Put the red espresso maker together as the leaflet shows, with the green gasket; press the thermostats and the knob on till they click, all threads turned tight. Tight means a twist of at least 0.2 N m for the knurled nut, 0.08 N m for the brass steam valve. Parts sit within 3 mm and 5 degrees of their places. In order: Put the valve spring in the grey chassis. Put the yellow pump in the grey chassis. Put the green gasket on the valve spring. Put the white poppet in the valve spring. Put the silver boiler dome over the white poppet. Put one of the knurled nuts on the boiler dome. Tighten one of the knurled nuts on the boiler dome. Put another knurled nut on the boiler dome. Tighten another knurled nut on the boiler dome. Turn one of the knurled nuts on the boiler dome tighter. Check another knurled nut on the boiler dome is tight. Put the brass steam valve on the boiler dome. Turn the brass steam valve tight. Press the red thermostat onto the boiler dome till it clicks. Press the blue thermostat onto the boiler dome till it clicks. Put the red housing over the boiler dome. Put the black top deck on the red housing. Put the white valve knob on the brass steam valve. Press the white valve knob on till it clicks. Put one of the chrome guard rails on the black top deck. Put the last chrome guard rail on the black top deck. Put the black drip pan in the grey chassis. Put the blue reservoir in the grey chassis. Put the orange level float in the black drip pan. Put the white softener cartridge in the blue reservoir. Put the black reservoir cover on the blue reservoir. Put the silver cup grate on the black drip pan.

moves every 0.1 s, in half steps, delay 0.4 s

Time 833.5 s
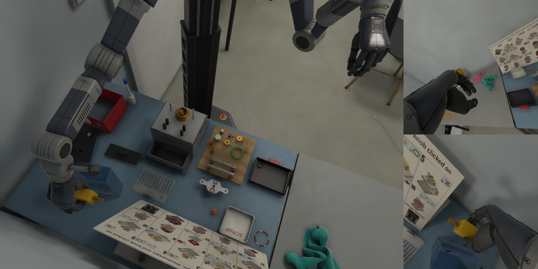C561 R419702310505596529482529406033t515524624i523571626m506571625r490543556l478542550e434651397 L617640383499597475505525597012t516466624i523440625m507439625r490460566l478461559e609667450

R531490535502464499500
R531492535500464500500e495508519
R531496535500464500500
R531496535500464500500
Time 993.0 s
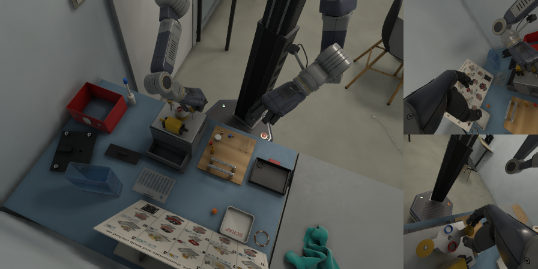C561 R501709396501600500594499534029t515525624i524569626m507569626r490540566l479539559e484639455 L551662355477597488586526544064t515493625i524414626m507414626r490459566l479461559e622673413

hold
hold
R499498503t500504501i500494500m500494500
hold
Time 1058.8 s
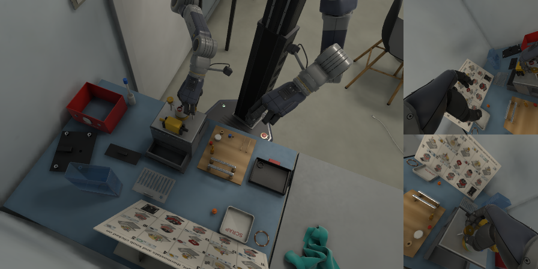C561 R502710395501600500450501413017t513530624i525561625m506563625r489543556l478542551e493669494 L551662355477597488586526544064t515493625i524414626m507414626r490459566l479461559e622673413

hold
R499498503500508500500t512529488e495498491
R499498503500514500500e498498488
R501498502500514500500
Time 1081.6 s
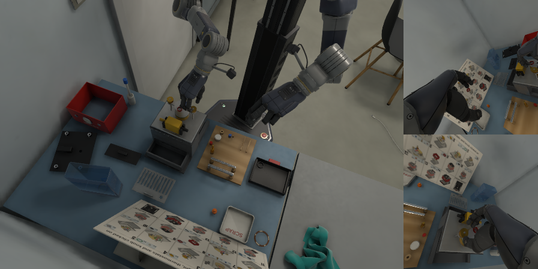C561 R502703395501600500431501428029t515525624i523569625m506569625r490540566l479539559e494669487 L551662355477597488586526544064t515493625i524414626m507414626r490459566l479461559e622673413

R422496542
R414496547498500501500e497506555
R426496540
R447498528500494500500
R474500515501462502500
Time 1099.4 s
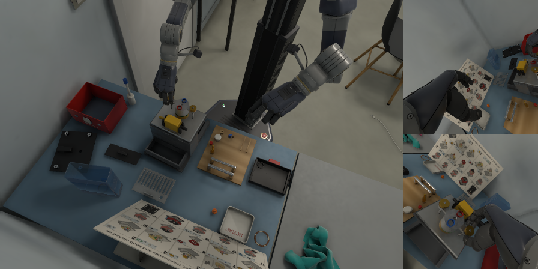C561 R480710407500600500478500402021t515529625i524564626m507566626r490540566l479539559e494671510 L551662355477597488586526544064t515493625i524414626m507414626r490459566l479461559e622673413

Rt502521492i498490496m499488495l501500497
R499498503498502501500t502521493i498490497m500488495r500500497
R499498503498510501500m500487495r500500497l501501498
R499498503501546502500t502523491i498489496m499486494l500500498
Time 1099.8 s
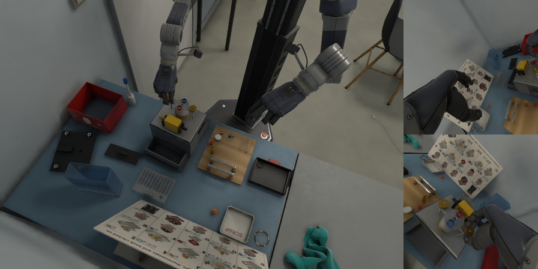C561 R481710407501600500478500402018t515531624i524562625m506565625r490540564l479539558e494671510 L551662355477597488586526544064t515493625i524414626m507414626r490459566l479461559e622673413

R499498503501576502500t503526490i498487496m499485494r500500497l500500498
R499498503500556500500t504529488i498485495m499483493l500500498
R499498503500522500500t507529488r500501497l500501498
Ri497487495m499482492l500501498
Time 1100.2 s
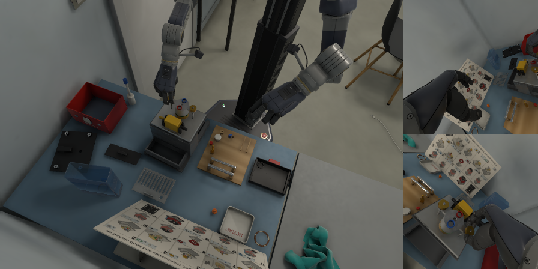C561 R481710407500600500463500407017t514531624i524561625m507565626r490540561l479540555e498673509 L551662355477597488586526544064t515493625i524414626m507414626r490459566l479461559e622673413

Rt510529488r500501498l500501498
Rt507522492i498490496m499486494
Rt502508498i500496499m500495498r500500501l500500501
Rt500499500i501500500m500501500
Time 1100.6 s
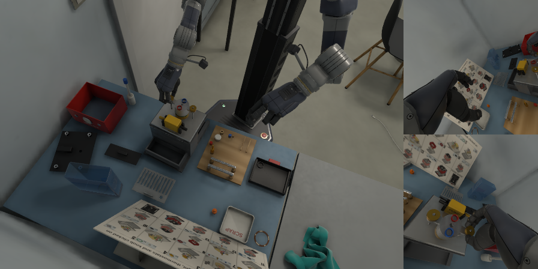C561 R481710407500600500441500419016t511532624i525560625m507565626r490541558l479540553e502674506 L551662355477597488586526544064t515493625i524414626m507414626r490459566l479461559e622673413

Rt500498500i500502500m500502500
Rt500497500i499503500m500503500
Rt500496500i499504500m500504500
R499498503500496500500t502496500i499507500r500500502l501499502
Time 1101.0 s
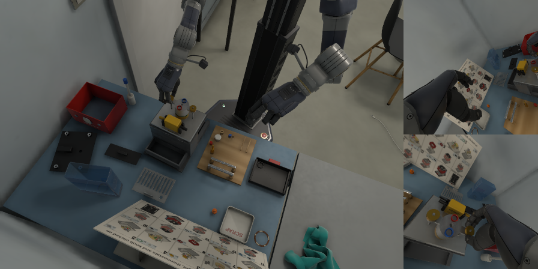C561 R481710407500600500441500419019t511530624i525561625m507566626r490541558l478541553e502674506 L551662355477597488586526544064t515493625i524414626m507414626r490459566l479461559e622673413

R501498502500476500500t503497501i499507500m500501500r500498503l501498503e485494511
R502500503500456500500i499504500r500498503l500498503
R500500504500448500500t502500500i499500500m500499499r500499503l500499503
R500498504499450498500t502500500i500499500e460482514
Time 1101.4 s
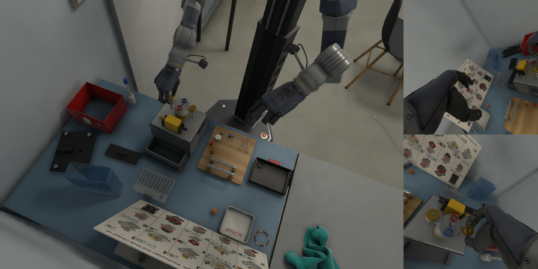C561 R480710407500600500442500419027t511526624i525566625m507570626r490541559l478540554e501674506 L551662355477597488586526544064t515493625i524414626m507414626r490459566l479461559e622673413

R501498502497470499500i500499500r500500502
R501500502500490500500r500500502l500500502
R502498503500498500500
Rr500501501
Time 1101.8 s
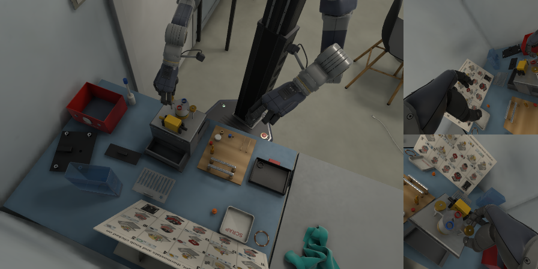C561 R480710408500600500477500403030t514525624i524569625m507569625r490539563l479539557e495671510 L551662355477597488586526544064t515493625i524414626m507414626r490459566l479461559e622673413

Rr500501501
R501500502
hold
R501500502t500505500i500495500m500496500
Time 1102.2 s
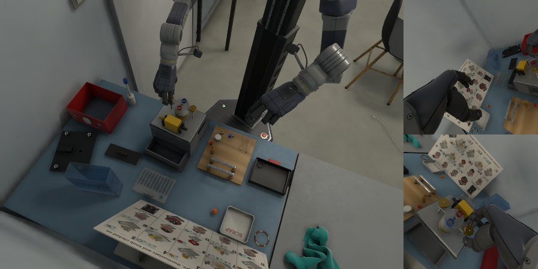C561 R480710408500600500479500402030t515525625i524569625m507569625r491539565l478538559e494671510 L551662355477597488586526544064t515493625i524414626m507414626r490459566l479461559e622673413

R502500499
R502500499502500499500t500505500i500495500m500496500
R501500502t500505500i500495500m500496500
R501500502499502498500t500500499i500495500m500498500
Rt500502499i500499500m500499500
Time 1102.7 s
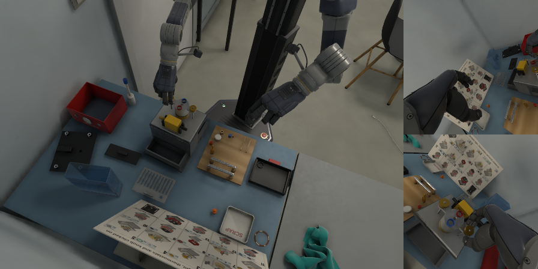C561 R480710407500600500479500402023t515528625i524565625m507567625r491540566l478539559e494671510 L551662355477597488586526544064t515493625i524414626m507414626r490459566l479461559e622673413

Rt501514496i499495498m499495498r500500499l500501499
Rt503526492i498490496m499490496r500500497l501501498
Rt504532487i498486494m499486493l501501497
Rr500500497
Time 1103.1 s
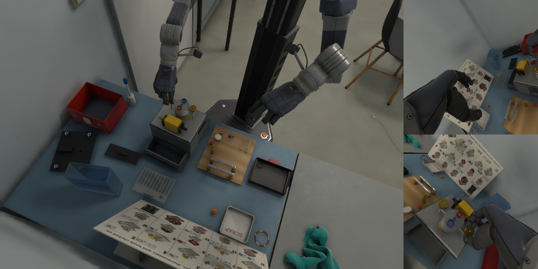C561 R480710407501600500478500402020t515529624i524562626m506565625r491540565l478539559e494671510 L551662355477597488586526544064t515493625i524414626m507414626r490459566l479461559e622673413

R500498500501520502500t503530488i498486495m500485494r500500497l500500498
R500498500501554502500l500500498
R500498500500574500500i497488496r500500497l500500498
R498498501500582500500t505530487m499484493l500501498e520508466
R498498501499564503500t507530487m498483492r499500497l500501498
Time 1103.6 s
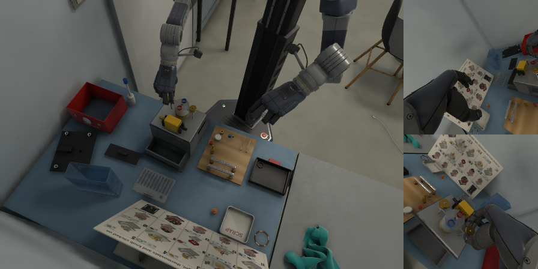C561 R481710407501600500476501403016t516532624i524560624m506564625r491540562l479540556e495672509 L551662355477597488586526544064t515493625i524414626m507414626r490459566l479461559e622673413

R497498502499530503500
R496498505500508500500t510530488r500501498l500501498
hold
hold
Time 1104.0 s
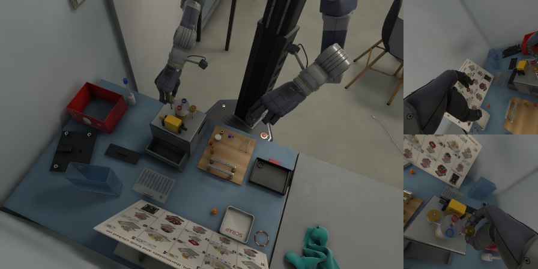C561 R481710407501600500430501429016t511532624i524559625m507566625r491540559l479540554e501674503 L552662355477597488586526544064t515493625i524414626m507414626r490459566l479461559e622673413

R499500503t509530487r499501499l500501499
hold
R500498504
Rr500502499
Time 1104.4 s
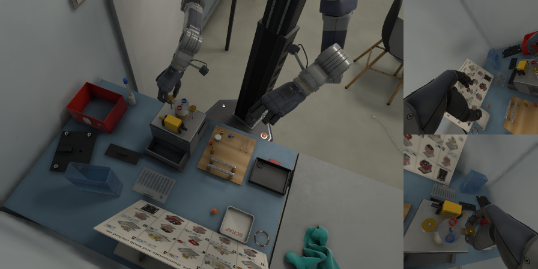C561 R481710407500600500425500434016t512531624i524559625m505565625r491541557l478541552e501674502 L551662355477597488586526544064t515493625i524414626m507414626r490459566l479461559e622673413

R499500503
hold
hold
hold
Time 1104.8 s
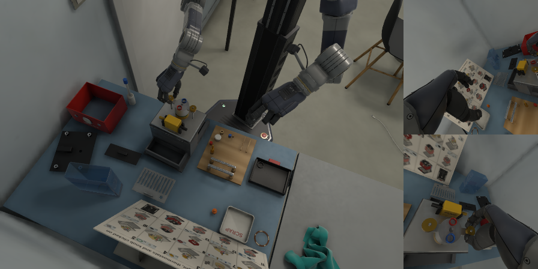C561 R481710407500600500425500434016t514532624i524559625m505565625r490542556l478542551e501674502 L551662355477597488586526544064t515493625i524414626m507414626r490459566l479461559e622673413

Rt505521492i498492497m500488495
R498498504500500500500t501506498i499498499m500496499
Rt500499500i500501500m500501500
R498498505500500500500t500498500i500502500m500502500
Rt500498500i500503500m500504500
R500498504500498500500t500496500i500505500m500504500
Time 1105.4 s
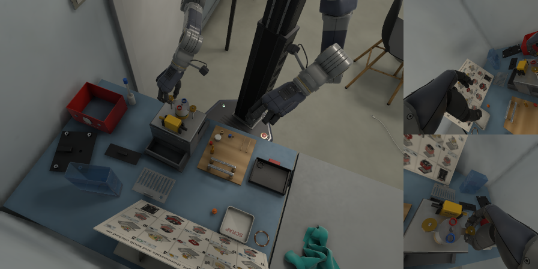C561 R481710407500600500425500434016t515531624i524559625m506565625r490543555l478542551e501674502 L551662355477597488586526544064t515493625i524414626m507414626r490459566l479461559e622673413

R499500503500492500500t500495500i500507500m500504500r500499502l500500503
R501500502500482500500t501497500i500506500m501500500r500498506l500499504
R502500503500460500500i500503500r500498504l501497506
R503498505499438498500r500499506l500498503
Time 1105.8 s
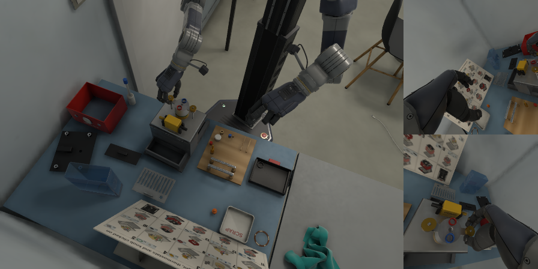C561 R481710407500600500425501433023t514528624i524563625m506568625r490543555l478542551e501674502 L551662355477597488586526544064t515493625i524414626m507414626r490459566l479461559e622673413

R500498504499428498500m500499500r500499505l500500502e467486528
R499498503498432501500l500500502
R499498503498458501500
Rr500500502
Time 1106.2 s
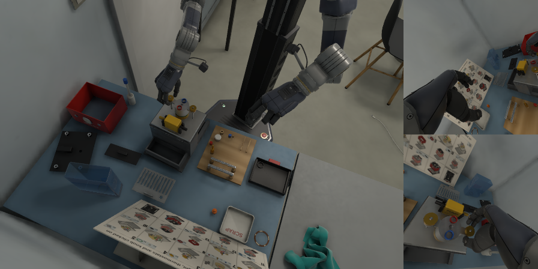C561 R481710407500600501443501418030t515525624i524569625m507570625r490541560l478540556e501674507 L551662355477597488586526544064t515493625i524414626m507414626r490459566l479461559e622673413

Rr500500501l501500501
hold
hold
Rl500499501
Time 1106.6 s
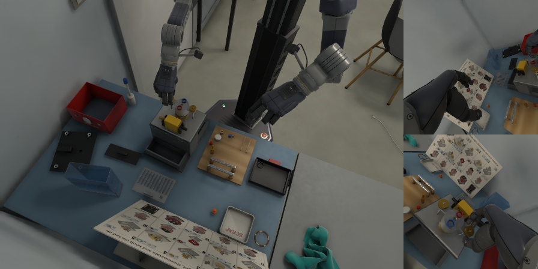C561 R480710407500600500479500402030t515525624i524569625m506569625r490540565l478540558e494671509 L551662355477597488586526544064t515493625i524414626m507414626r490459566l479461559e622673413

R499500503t500504500i500496500m500495500
R498498504
R500498504t500504500m500495500
Rt500504500i500496500m500499500
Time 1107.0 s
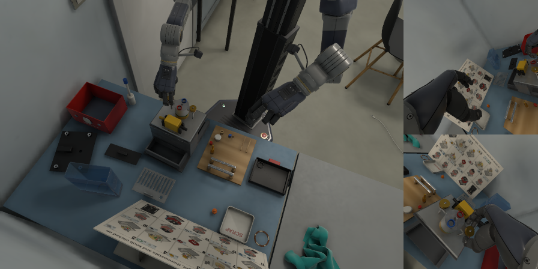C561 R481710407500600500479500402029t515525624i524569625m506569625r490540566l479539559e494671509 L551662355477597488586526544064t515493625i524414626m507414626r490459566l479461559e622673413

hold
Rt500499500i500496500m500500499
Rt500505498i499498499m500495498
R499500503500502500500t501516495i498493498m499490496r500500498l501501498
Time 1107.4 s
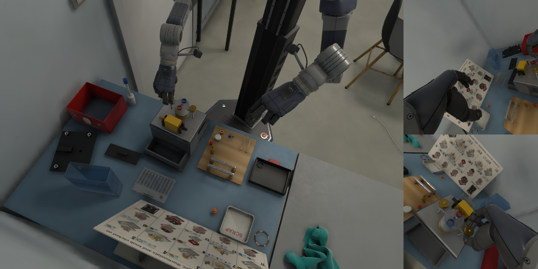C561 R480710407500600500479500402022t515529624i524565625m507566626r490540566l478539560e495671510 L551662355477597488586526544064t515493625i524414626m507414626r490459566l479461559e622673413

Rt502521493i498491497m499488496r500500497
Rt502519494l501501497
R499498503500514500500t502519494i499491497r500500497
R499498503500538500500t502520493i499490497m500488495r500500497l500500498
R501498502500546500500t502522492m500487495l500500498
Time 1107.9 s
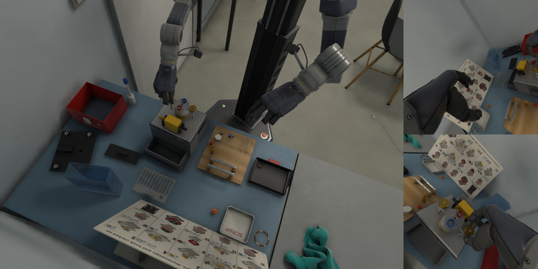C561 R481710407500600500478500402018t515531624i523563625m506565625r490540564l479540558e495671510 L551662355477597488586526544064t515493625i524414626m507414626r490459566l479461559e622673413

R501498502498534501500t503524491i498489496r500500497l500500498
R499498503498524501500t505521493i498491497m499488495l500501498
R499498503500520500500t506524491i498491496m499486494r500501497l500501498
R499498503500520500500t508526489i497489496m499485493l500501498
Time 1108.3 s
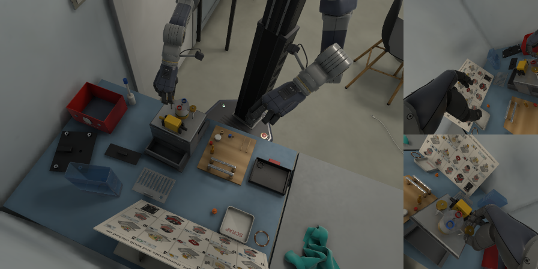C561 R480710407501600500461500408017t514531624i524562625m506565625r490540561l479540556e500673508 L551662355477597488586526544064t515493625i524414626m507414626r490459566l479461559e622673413

R499498503500520500500t508527489r500501498l500501498
R499498503500530500500r500501498l500501498e491498484
R498498501500546500500t509526490
R498498501500548500500
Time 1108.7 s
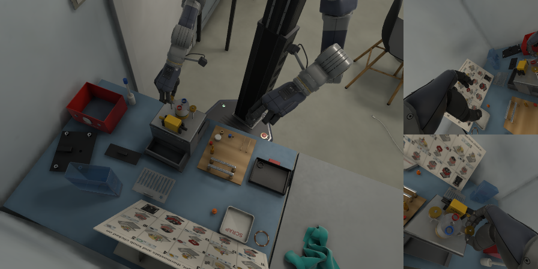C561 R481710407500600500444500417017t511532623i524561624m506565625r490541558l478541553e502674506 L551662355477597488586526544064t515493625i524414626m507414626r490459566l479461559e622673413

R498498501500534500500r499502499
R499498503500524500500
R499498503500520500500
R499498503500520500500t510527489
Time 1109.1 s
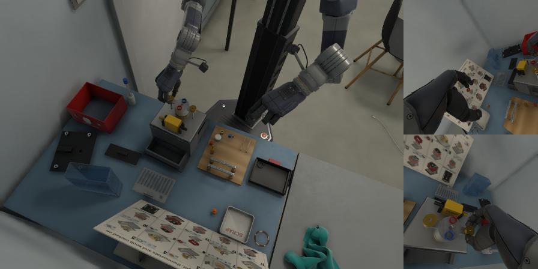C561 R481710407501600500422500438017t511532623i524561624m506565625r490542556l478542551e501674502 L551662355477597488586526544064t515493625i524414626m507414626r490459566l479461559e622673413

R499496503500520500500
R499496503500516500500
R499498503
hold
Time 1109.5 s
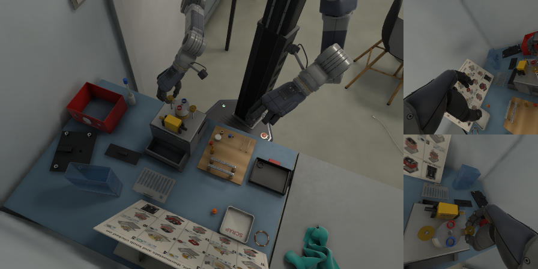C561 R481710407500600500412500452017t512532623i524561624m506565625r490543556l478542551e501674498 L551662355477597488586526544064t515493625i524414626m507414626r490459566l479461559e622673413

hold
Rt505514496i499494498m500492497
Rt499500500i500499500m500499500
R499498503500500500500t500499500i500502500m500501500
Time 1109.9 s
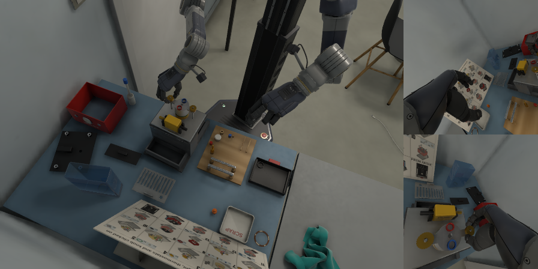C561 R480710407500600500409500458017t512531624i524562625m506565625r490543556l478542551e500673497 L551662355477597488586526544064t515493625i524414626m507414626r490459566l479461559e622673413

Rt500498500i500503500m500503500
Rt501498500i500504500m500504500
R502498503500498500500t501498500i500503500
R502500503500492500500m500501500
R502500503500482500500t501498500r500499501l500499501
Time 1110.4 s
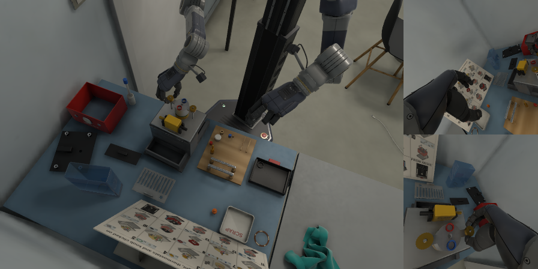C561 R480710407500600500409500458022t511528624i524564625m506567625r490543556l478542551e500673497 L551662355477597488586526544064t515493625i524414626m507414626r490459566l479461559e622673413

R502500503500460500500t502498500i500501500r500499502l500500503
R502500503500438500500i500502501r500498506l500499504e505504541
R500500504500428500500r500499504l501498506
R498498505500426500500t501500500r501497504
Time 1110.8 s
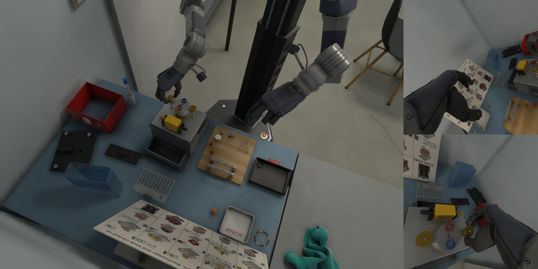C561 R480710407500600500415500447027t512526624i524566625m506569625r490542556l478542551e501674498 L551662355477597488586526544064t515493625i524414626m507414626r490459566l479461559e622673413

R500498504499426498500r500499505l501499502e470488528
R499498503497432499500l500500502
R499498503498458501500
R500498504500486500500
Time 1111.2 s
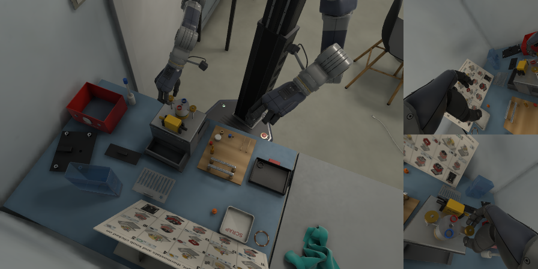C561 R481710407500600501448501414029t514525624i524568626m506569625r490541561l478540557e501674507 L551662355477596488586526544064t515493625i524414626m507414626r490459566l479461559e622673413

Rr500500501
R501498502500500500500
R501500502l501499501
hold
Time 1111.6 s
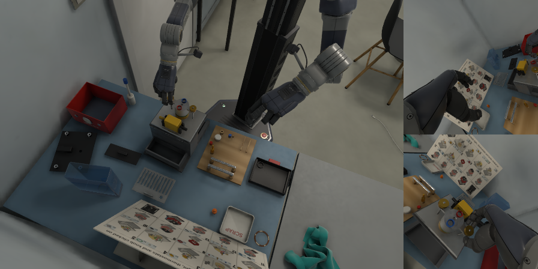C561 R480710408500600500479500402029t514525624i524568626m506569625r490540565l478540559e495671510 L551662355477597488586526544064t515493625i524414626m507414626r490459566l479461559e622673413

hold
hold
R501498502t501504501i500494500m501495500
hold
R503498501t501504500i500494500m500495500
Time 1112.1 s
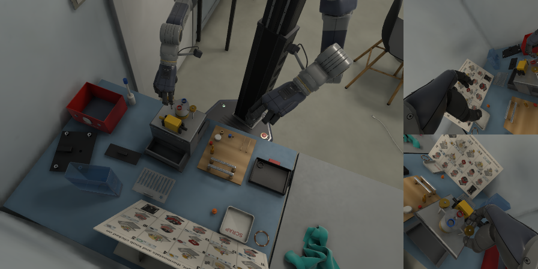C561 R480710408500600500479500402029t514525624i524568626m506569625r490540566l479539560e495671510 L551662355477597488586526544064t515493625i524414626m507414626r490459566l479461559e622673413

Rt500505500i500498500m500500499
Rt501507498i499496498m500496498
R502498503500502500500t502520494i498489497m500490496r500501498l500501498
Rt503531487i497483494m499484493r500500497l501500497
Rt502525491i498486496m499486495l501500497
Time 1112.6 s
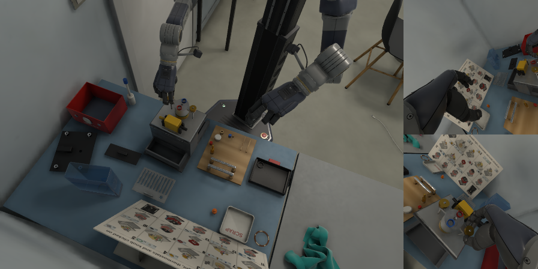C561 R480710407500600500479500402021t515528625i524563626m506565626r490540566l479539560e495671509 L551662355477597488586526544064t515493625i524414626m507414626r490459566l479461559e622673413

Rm499486495r500500497l501500497
R499498503500504500500r500500497
R499498503500524500500l500500498
R499498503500546500500t502525490r500500497l500500498
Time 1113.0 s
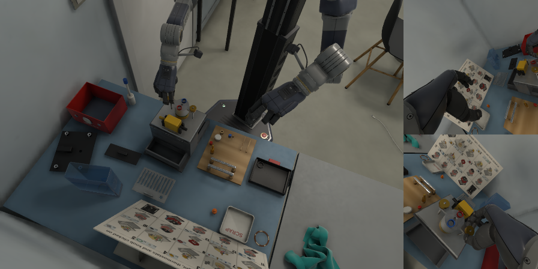C561 R481710407500600500478500402017t515531624i524561625m506565625r490540564l479539557e495672509 L551662355477597488586526544064t515493625i524414626m507414626r490459566l479461559e622673413

R499498503501556502500t504528488i497487495m499484493l500500498
R499498503501558502500t506531486i497486494m499482491r500501497l500501498
R498498501500558500500t509534484i497485493m499480490l500501498e502500476
R497498502500554500500m500479490r500501498
